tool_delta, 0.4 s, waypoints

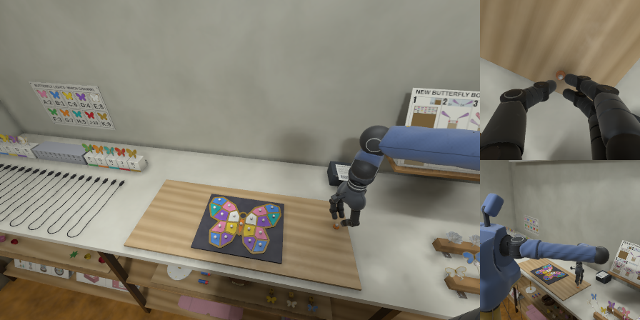R 395 713 526, 1 100 0, -24 0 97, 12, tips 0 -18 177, 15 17 178, -15 16 178. Head -17 38. Camera 784, 0 62 78, 100 1 0

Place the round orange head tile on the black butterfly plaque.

R500501531500500500499t500500500i500500500m500500500
